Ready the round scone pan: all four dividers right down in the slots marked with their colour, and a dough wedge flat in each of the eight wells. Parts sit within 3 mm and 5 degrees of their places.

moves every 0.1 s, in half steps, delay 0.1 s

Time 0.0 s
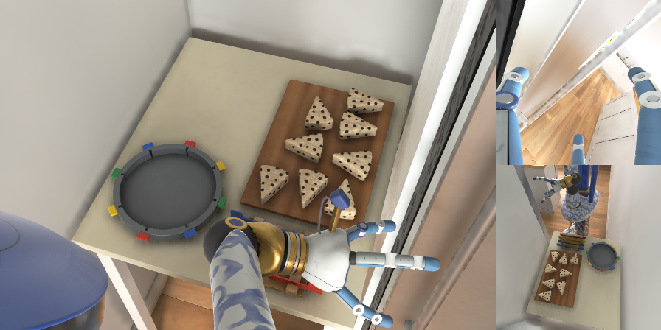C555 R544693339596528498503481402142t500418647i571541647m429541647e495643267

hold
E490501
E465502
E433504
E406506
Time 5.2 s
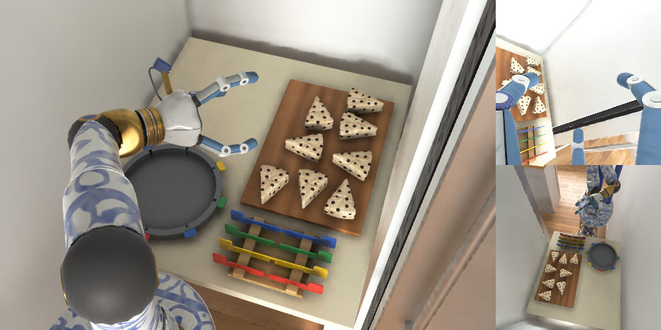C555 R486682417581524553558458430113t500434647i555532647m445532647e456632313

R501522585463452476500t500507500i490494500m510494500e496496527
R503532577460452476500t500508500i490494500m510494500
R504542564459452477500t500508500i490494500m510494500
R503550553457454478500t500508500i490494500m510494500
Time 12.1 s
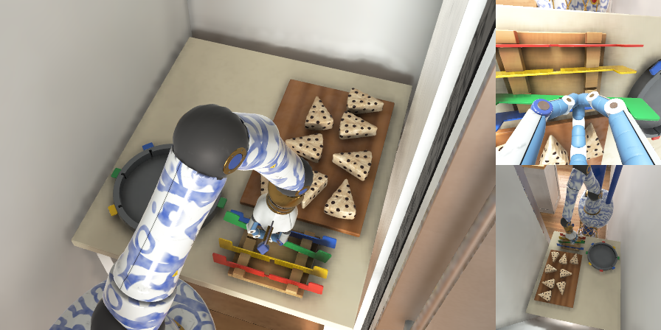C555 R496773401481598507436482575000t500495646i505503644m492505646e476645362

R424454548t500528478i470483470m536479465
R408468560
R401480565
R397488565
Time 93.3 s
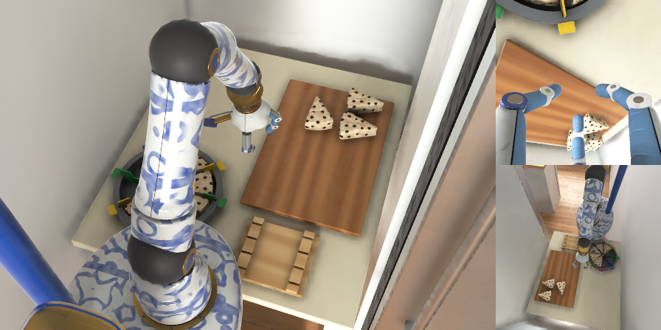C555 R497764464508597522519476595054t500465647i530518646m470517647e472642399

R605504566491482494500
R607510568486482500500
R604516567481484504500
R595526561478486507500
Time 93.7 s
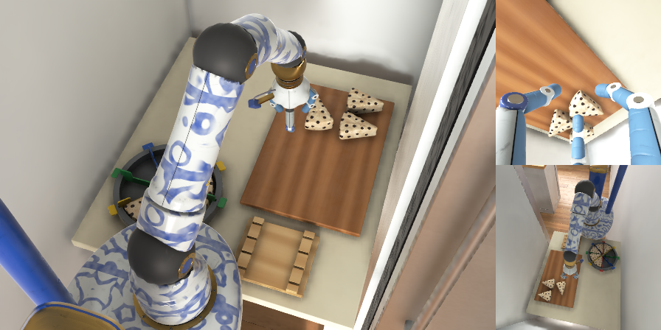C555 R520766478506599512506488599054t500465647i530518646m470517647e486657411

R576532552480486509500
R550532534486490507500
R525528519493496504500
R509516506
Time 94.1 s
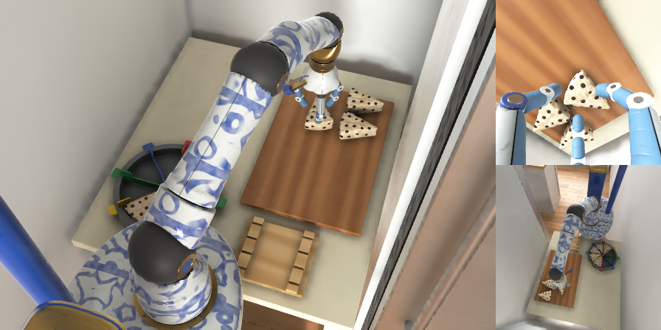C555 R532772486500600500499500600054t500465647i530518646m470517647e496676421

hold
hold
hold
R503510508499500498500t500497500i503501500m497502500
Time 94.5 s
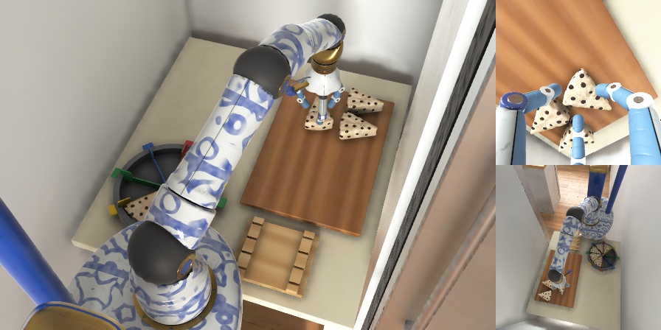C555 R532773486500600501499499600054t500465647i530518646m470517647e496676421

R505520514t500495500i504502500m496503500
R505528514t500496500
R503530508
R502524503
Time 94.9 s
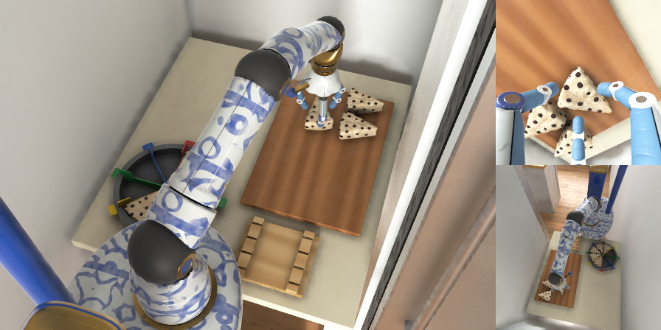C555 R533778488500600500499500600063t500460647i534519646m466520647e496681423

R501516502
R500510500
hold
hold
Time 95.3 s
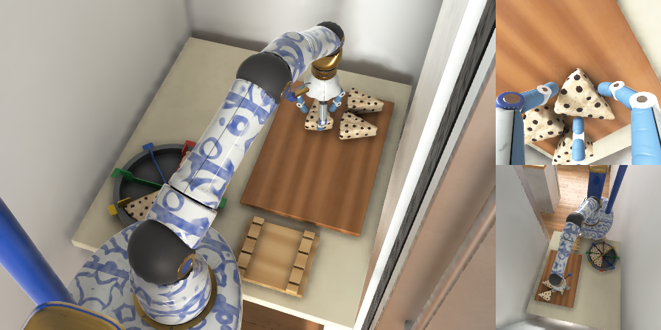C555 R533781489501600500499500600063t500460647i534520646m466520647e497683424

hold
Rt500506500i495497500m505497500
Rt500511500i491495500m510494500
Rt500503499i496498499m504497499
Rt500504498i494497498m506496498
Ri494496498
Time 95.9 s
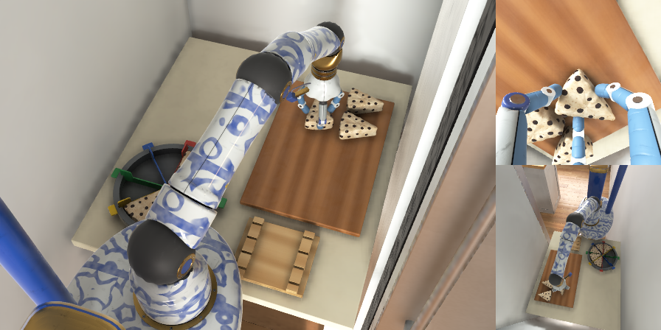C555 R533781489501600500499500600053t500465647i530518646m470517647e497683424

Rt500507499i493495498m507496498
R500490500
R500474500
R493460497500502500500
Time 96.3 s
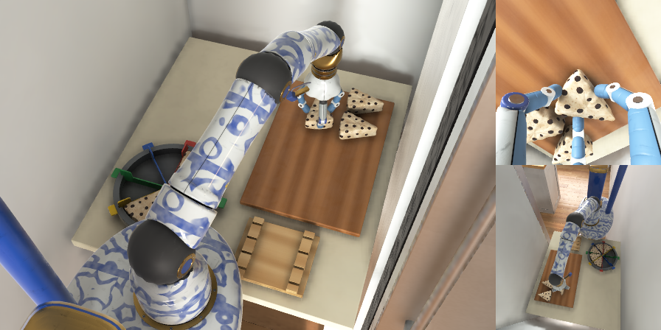C555 R533780489501600500499500600051t500466646i529517646m471516646e497683424

R482448491500506500500
R454448478500516500500
R420460465500530500500
R396472454498540501500
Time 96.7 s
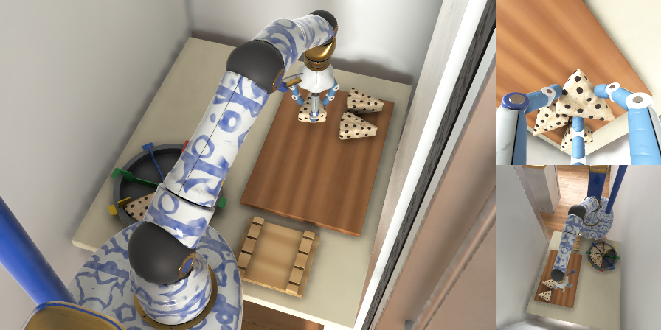C555 R523769484501600501512499599050t500467647i529517646m472516646e490668420

R389480450498542501500
R385486448498544501500
R385488448498544501500
R385490448498544501500
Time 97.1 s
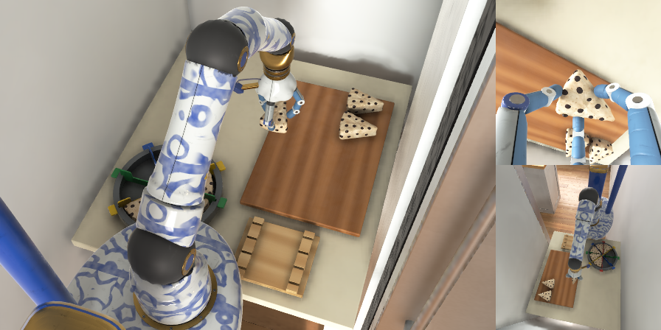C555 R502766474501600500539499592050t500467646i529517646m472516646e479656415

R385494448497544499500
R383496449498544501500
R384496451500544500500
R386496449500544500500
